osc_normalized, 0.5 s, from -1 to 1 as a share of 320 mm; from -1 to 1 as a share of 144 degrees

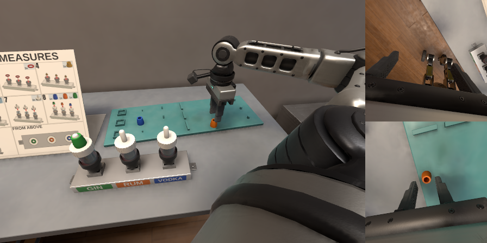R 308 -456 946, 0 1 -100, 82 -58 -1, 37. L 452 250 1179, 0 0 -100, 0 -100 0, 110. Base. Head -47 41. Camera 97 -63 1284, 51 -56 -65, -74 -68 0

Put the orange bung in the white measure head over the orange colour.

[-0.002, -0.005, -0.040, 0.000, 0.000, 0.000, 0.32, 0.000, 0.000, 0.000, 0.000, 0.000, 0.000, -1.00, 0.000, 0.000, 0.000, 0.000, 0.000]
